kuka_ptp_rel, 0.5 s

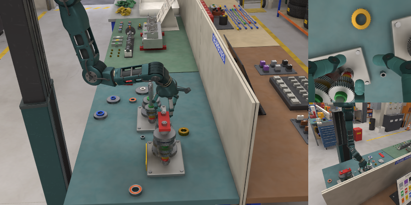R joints 21 4 98 36 -81 125, 436 -58 118, -1 6 -100, -80 -60 -3, 52, tips 0 -35 152, 30 17 152, -29 17 152. Torso joints 828. Base. Camera 201 -1336 914, 12 86 -50, 99 -16 -4

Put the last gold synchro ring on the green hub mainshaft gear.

PTP_REL {A1 -2.01, A2 10.81, A3 -24.55, A4 -1.98, A5 15.29, A6 -4.79}
GRIP(58.0)
SET_thumb({thumb_x 0.0, thumb_y -5.3, thumb_z 0.7})
SET_index({index_x 7.0, index_y 3.8, index_z 1.5})
SET_middle({middle_x -7.0, middle_y 4.9, middle_z 1.5})
